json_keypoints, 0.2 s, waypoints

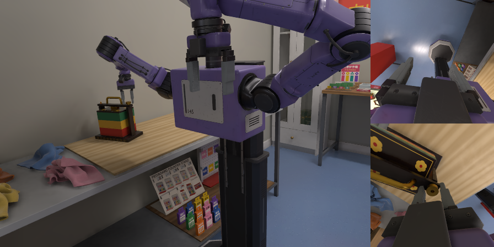R 45 -649 232, 0 0 -100, -83 56 0, 39. L 350 240 409, 0 0 -100, 0 -100 0, 94. Base. Camera 831 660 510, -65 -70 -28, -72 69 -8
{"right": {"points": [44.5, -648.7, 351.8, 69.3, -665.7, 231.9, 20.4, -632.6, 231.7]}, "left": {"points": [350.0, 239.7, 529.3, 350.0, 182.8, 409.3, 350.0, 296.8, 409.3]}, "base": [0.0, 0.0, 0.000]}

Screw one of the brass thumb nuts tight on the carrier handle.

{"right": {"points": [44.4, -649.1, 351.7, 74.4, -649.1, 231.8, 15.4, -649.4, 231.6]}, "left": {"points": [350.1, 239.8, 529.3, 350.1, 182.8, 409.3, 350.1, 296.8, 409.3]}}
